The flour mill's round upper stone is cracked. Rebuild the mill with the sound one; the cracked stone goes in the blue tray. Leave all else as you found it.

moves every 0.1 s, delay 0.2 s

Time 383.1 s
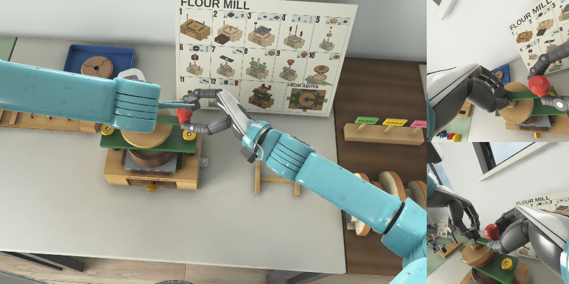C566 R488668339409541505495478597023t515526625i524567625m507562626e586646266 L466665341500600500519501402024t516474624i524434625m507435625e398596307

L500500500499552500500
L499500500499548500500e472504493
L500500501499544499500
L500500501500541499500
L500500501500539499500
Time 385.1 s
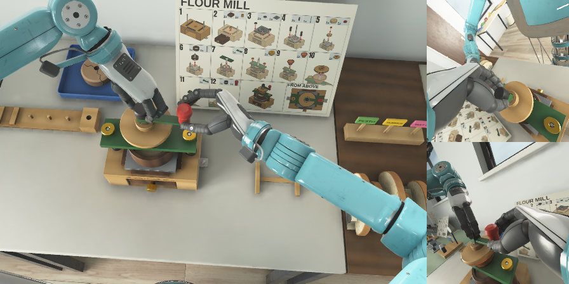C566 R488668339409541505495478597023t515526625i524567625m507562626e586646266 L466665341499600500405499531030t516477624i524431625m507432626e386620308

L500500499501455499500t499503500
L500499500501458499500
L501499499500459499500e501472496
L500500499499458499500
L501500500500456499500
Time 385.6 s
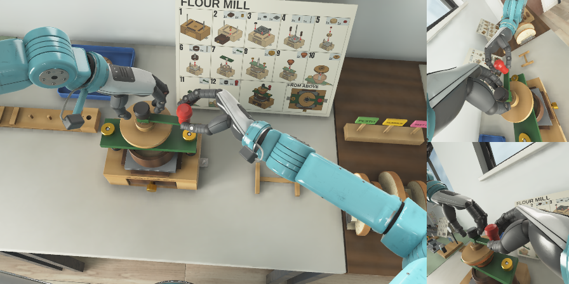C566 R488668339409541505495478597023t515526625i524567625m507562626e586646266 L466665341499600501413500450044t515483625i524424625m507423626e378607304

L501500501500453499500m499500500e523488505
L501500501500448500500
L500500500500444500500
L501499500501443500500e550495507
L500500500500442500500
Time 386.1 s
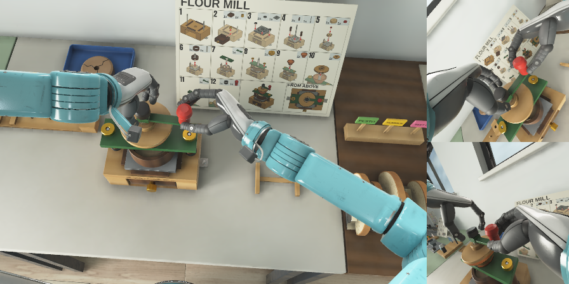C566 R488668339409541505495478597023t515526625i524567625m507562626e586646266 L466665341500600500480500402044t515483625i524424625m506423626e392601307

L500500500500442500500e553503502
L500501499499443501500t500496500i500503500m500504500
L501500499499448501500t500491500i500509500m500510500e543508497
L501500498499458500500t500497500i500501500m500502500
L500500498500476500500t500491498i499504499m500504498
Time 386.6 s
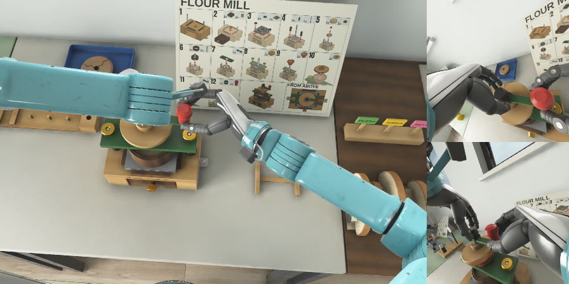C566 R488668339409541505495478597023t515526625i524567625m507562626e586646266 L466665341500600501573500432041t515481625i524425625m506425626e417603308

L500501499500491501500t500497500i500504500m500504500
Lt500497500i500504500
Lt500503501i500503501
L500500500t500497499i500501500m500501499
Lt501489497i499503499m500503498
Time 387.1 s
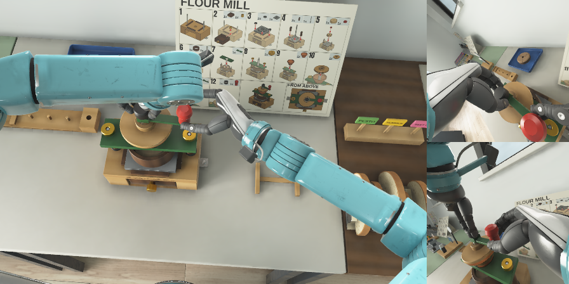C566 R488668339409541505495478597023t515526625i524567625m507562626e586646266 L466665341500600501590501457028t515475624i524432625m506433626e422605308

L500500500500503499500t501487497i499504498m500504497
L500500500500517500500t501484496i499507498m500508497e489487499
L500499500500534500500t502477493i499512497m500511496
L500499500500547500500t502474491i499514496m500513495
L499499500500553500500t502473490m500513495
